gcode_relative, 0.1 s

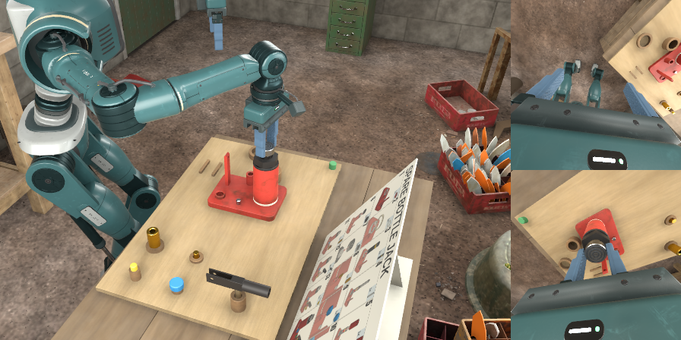R 478 -430 181, 0 0 -100, -67 -74 -1, 37. L 413 -54 287, 0 0 -100, 0 -100 0, 110. Base. Camera 296 -1338 828, 14 78 -61, 99 -17 0

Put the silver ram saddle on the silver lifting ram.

T1 G91 G1 X-0.4 Y-0.1 Z-0.6 A-0.1 B-0.1 C0.0 S52.0
